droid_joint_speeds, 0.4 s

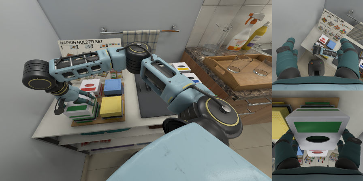R joints 97 12 -92 86 84 -94 18, 496 -8 116, 19 -13 -97, 57 82 0, 112, tips 19 -65 130, 19 67 130, -19 65 131, -19 -64 131. L joints 164 -6 -122 31 -41 101 -56, 445 31 610, 64 -7 -77, -4 -100 6, 112, tips 19 66 131, 19 -66 131, -19 -66 131, -19 66 131. Torso joints 605. Base. Head -41 49. Camera 112 -52 503, 49 -44 -75, -66 -75 0

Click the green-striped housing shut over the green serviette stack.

[-0.04, 0.01, -0.03, 0.01, -0.04, 0.04, 0.01, 0.10, 0.000, 0.000, 0.000, 0.000, 0.000, 0.000, 0.000, 0.000, 0.000, 0.000, 0.000, 0.000, 0.00, 0.00, 0.00, 0.00, 0.00, 0.00, 0.00, 0.00, 0.000, 0.000, 0.000, 0.000, 0.000, 0.000, 0.000, 0.000, 0.000, 0.000, 0.000, 0.000, 0.000, 0.000, 0.000, 0.000, 0.00, 0.00]
